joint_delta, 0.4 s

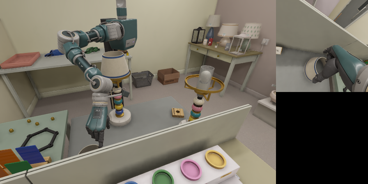R joints 99 87 -123 77 59 -49 71, 440 -672 203, -1 2 -100, 46 -89 -2, 71, tips 15 -12 123, 15 104 124, 6 44 74, -10 40 66, -22 39 60. Torso joints 752. Base. Camera 771 -920 659, -46 72 -52, 85 53 -1

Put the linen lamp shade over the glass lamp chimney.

R386449479359588638483500t500500501i500501500m500500500r500500500l500500500 B500500500
